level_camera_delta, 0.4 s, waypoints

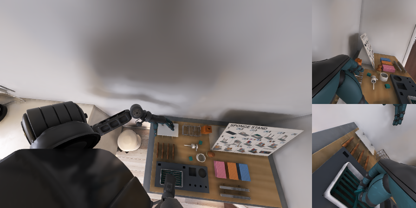R 102 836 -183, 33 94 2, 15 -8 99, 0, tips 15 38 124, 23 53 126, 6 54 125, -10 43 56. L 50 675 96, 31 73 -61, -94 15 -31, 96, tips 15 12 123, 21 -106 124, 4 -106 125, -13 -107 122. Base. Camera 887, 0 92 39, 100 0 0

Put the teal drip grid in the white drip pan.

R500500500500500500502t500498500i500502500m500502500r500499500 L500500500 B500500500
